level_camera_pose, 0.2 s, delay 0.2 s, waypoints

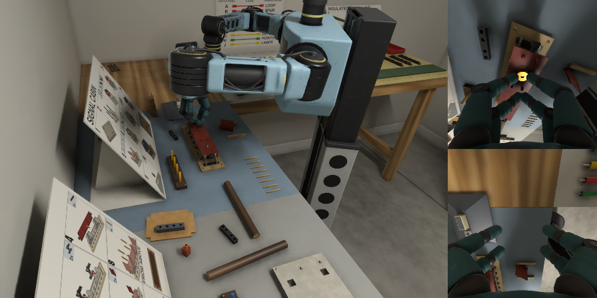R -27 488 1138, 0 100 0, 94 0 34, 57, tips 19 -37 119, 19 36 119, -19 36 119, -19 -36 119. L -66 520 900, 15 97 -19, 79 0 62, 11, tips 19 14 129, 19 -13 129, -19 -7 130, -19 4 130. Base. Camera 588, 3 58 82, 100 -4 0
R493622535500600500594500534057t500500500i500500500m500500500r500500500 L483630475515597481579500562011t500500500i500500500m500500500r500500500 B500500500

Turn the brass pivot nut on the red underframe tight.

R493622534500600500594500534057i500501500 L482630474505597476598500521000t499497500i500506498m500509496r500491496
